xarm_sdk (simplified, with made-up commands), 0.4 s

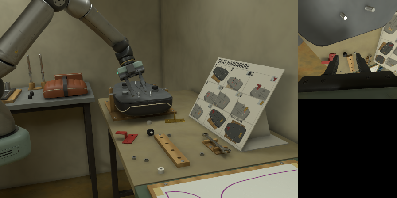R 568 -192 149, -5 -49 -87, 77 -57 28, 46. Base. Camera -273 -1050 418, 70 67 -25, 68 -73 -4
arm.set_servo_cartesian([568.0, -192.4, 148.6, 162.1, 24.2, 46.1])
arm.set_gripper_position(356)
base.move(0.0, 0.0, 0.0)

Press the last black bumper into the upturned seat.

arm.set_servo_cartesian([517.1, -280.0, 100.5, 175.6, 41.2, 61.3])
base.move(-0.2, 0.2, 0.0)
